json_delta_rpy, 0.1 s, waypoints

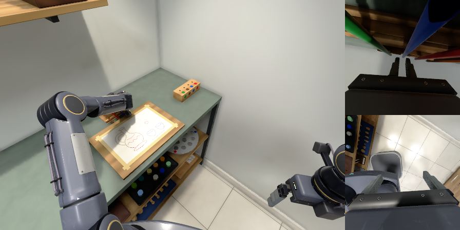R 241 -270 165, 0 0 -100, 0 -100 0, 110. L 663 516 35, 44 76 -48, -88 46 -9, 16. Base. Camera 52 17 627, 69 14 -71, 20 -98 0

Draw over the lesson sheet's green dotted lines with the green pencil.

{"right": {"position": {"x": -0.4, "y": -0.8, "z": -0.1}, "rotation": {"roll": 0.0, "pitch": -0.1, "yaw": 0.0}}, "left": {"position": {"x": -2.1, "y": -0.8, "z": 11.4}, "rotation": {"roll": -1.3, "pitch": 1.4, "yaw": 2.7}}, "base": {"forward": 0.1, "left": 0.2, "turn_left": 0.0}}
